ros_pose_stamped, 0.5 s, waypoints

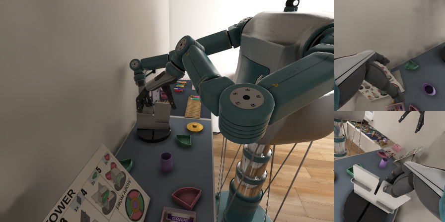R 506 -275 996, -25 6 -97, 5 100 5, 2, tips 15 37 124, 23 55 125, 5 54 125. L 469 61 1152, 0 0 -100, -100 0 0, 96, tips 15 12 123, 23 -106 124, 6 -106 125. Base. Camera 478 638 1465, -6 -87 -49, -100 8 -2
right_pose: {position: {x: 0.5061, y: -0.2750, z: 0.9958}, orientation: {x: -0.022, y: -0.991, z: -0.028, w: 0.127}}
right_gripper: {position: 0.0023}
right_thumb: {thumb_x: 0.0148, thumb_y: 0.0373, thumb_z: 0.1236}
right_index: {index_x: 0.0229, index_y: 0.0551, index_z: 0.1251}
right_middle: {middle_x: 0.0049, middle_y: 0.0542, middle_z: 0.1250}
left_pose: {position: {x: 0.4689, y: 0.0610, z: 1.1524}, orientation: {x: 0.707, y: -0.707, z: 0.000, w: 0.000}}
left_gripper: {position: 0.0960}
left_thumb: {thumb_x: 0.0152, thumb_y: 0.0120, thumb_z: 0.1231}
left_index: {index_x: 0.0233, index_y: -0.1055, index_z: 0.1243}
left_middle: {middle_x: 0.0060, middle_y: -0.1062, middle_z: 0.1253}
base: {forward: 0.0000, left: 0.0000, turn_left: 0.000}

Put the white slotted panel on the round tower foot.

right_pose: {position: {x: 0.5016, y: -0.2754, z: 0.9904}, orientation: {x: -0.022, y: -0.991, z: -0.028, w: 0.127}}
right_gripper: {position: 0.0000}
right_thumb: {thumb_x: 0.0176, thumb_y: 0.0584, thumb_z: 0.1149}
right_index: {index_x: 0.0210, index_y: 0.0439, index_z: 0.1203}
right_middle: {middle_x: 0.0056, middle_y: 0.0439, middle_z: 0.1190}
left_pose: {position: {x: 0.4688, y: 0.0611, z: 1.1522}, orientation: {x: 0.707, y: -0.707, z: 0.000, w: 0.000}}
base: {forward: -0.0004, left: -0.0002, turn_left: 0.000}
